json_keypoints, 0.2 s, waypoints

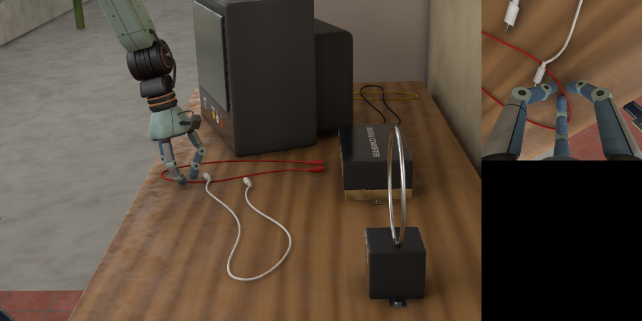R 385 240 17, 22 -10 -97, -92 -34 -17, 18, tips 0 -17 147, 15 9 147, -15 8 145. Base. Camera 649 -1134 569, -10 93 -35, 99 8 -6
{"arm": {"points": [359.2, 251.8, 133.2, 402.9, 246.5, 19.9, 367.5, 233.4, 13.3], "thumb": [0.0, -17.0, 146.8], "index": [15.3, 9.0, 147.0], "middle": [-14.6, 8.3, 145.3]}, "base": [0.0, 0.0, 0.000]}

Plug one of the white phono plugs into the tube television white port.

{"arm": {"points": [359.6, 251.5, 131.3, 400.0, 244.5, 17.5, 371.7, 234.0, 12.2], "thumb": [0.0, -11.6, 146.9], "index": [10.4, 6.0, 147.0], "middle": [-12.6, 7.2, 146.9]}, "base": [0.0, -0.1, 0.000]}
